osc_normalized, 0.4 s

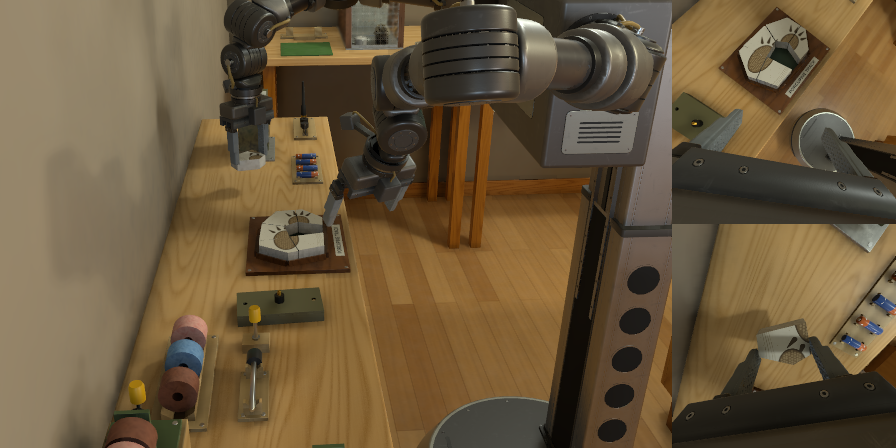R 631 -247 84, 0 0 -100, -74 -67 0, 68. L 424 166 135, 22 -45 -87, -90 -44 0, 110. Camera 527 1277 646, -5 -90 -43, -100 6 0

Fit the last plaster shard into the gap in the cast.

[-0.074, 0.173, 0.001, -0.001, -0.001, 0.452, -0.06, 0.000, 0.000, 0.000, 0.000, 0.000, 0.000, -1.00]
